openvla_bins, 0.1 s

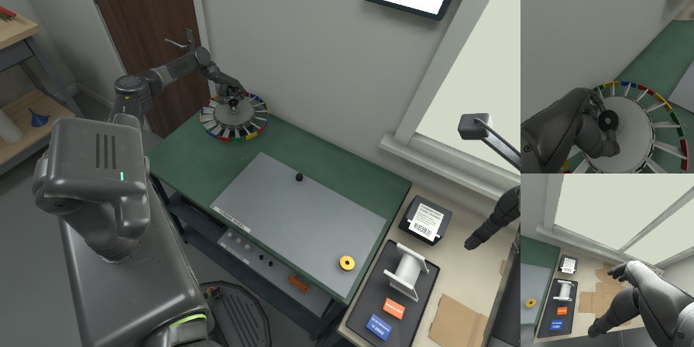R 351 73 440, 2 59 80, 87 -41 28, 96, tips 15 -12 123, 21 106 124, 4 106 125, -13 107 122, -28 104 102. L -110 -285 1223, 8 82 57, -89 32 -33, 23, tips 18 -21 107, 17 -72 108, 6 -46 63, -10 -43 56, -22 -42 51. Base. Camera 943, -1 -59 -80

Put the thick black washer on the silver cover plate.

128 128 128 128 128 128 255 128 128 128 128 128 128 128 128 128 128 128 128 128 128 128 128 129 130 128 128 128 21 128 128 128 128 128 128 128 128 128 128 128 128 128 128 128 128 128 128
